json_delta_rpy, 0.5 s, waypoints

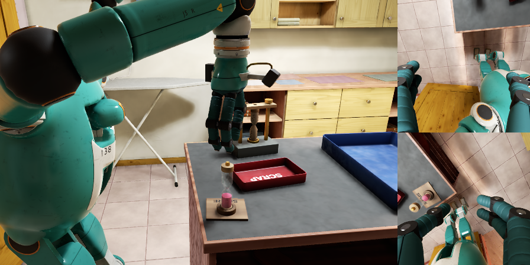R 474 -318 1150, 1 0 -100, -43 -90 0, 40, tips 0 -29 145, 12 28 147, -12 28 147. L 289 330 1297, 0 0 -100, 0 -100 0, 126, tips 0 75 145, 12 -74 147, -12 -74 147. Base. Camera 432 -859 1355, -2 94 -34, 100 2 -1

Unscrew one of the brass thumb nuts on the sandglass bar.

{"right": {"position": {"x": 0.4, "y": 0.4, "z": -0.1}, "grip": 0.32, "thumb": {"thumb_x": 0.0, "thumb_y": 0.3, "thumb_z": 0.1}, "index": {"index_x": 0.0, "index_y": 0.0, "index_z": -0.3}, "middle": {"middle_x": 0.0, "middle_y": 0.0, "middle_z": -0.3}}, "left": {"position": {"x": 0.3, "y": 0.3, "z": -0.1}}, "base": {"forward": 14.2, "left": 86.3, "turn_left": 2.0}}
